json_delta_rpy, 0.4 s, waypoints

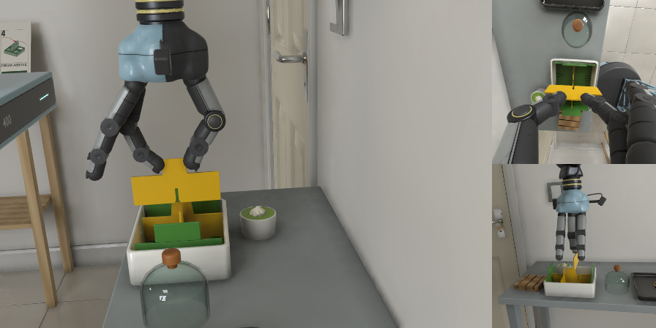R 475 -273 161, 0 -1 -100, -100 -3 0, 24, tips 0 -26 176, 30 99 175, 0 22 178, -30 108 170. Camera 556 -986 384, 2 95 -32, 100 -4 -4

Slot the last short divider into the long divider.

{"arm": {"position": {"x": 0.5, "y": -1.4, "z": -35.3}, "rotation": {"roll": 0.5, "pitch": 0.2, "yaw": 0.0}, "grip": 0.06, "thumb": {"thumb_x": 0.0, "thumb_y": 10.4, "thumb_z": -3.5}, "index": {"index_x": 0.0, "index_y": -0.1, "index_z": 0.1}, "middle": {"middle_x": 0.0, "middle_y": -15.7, "middle_z": -5.8}, "ring": {"ring_x": 0.0, "ring_y": 0.2, "ring_z": -0.1}}}
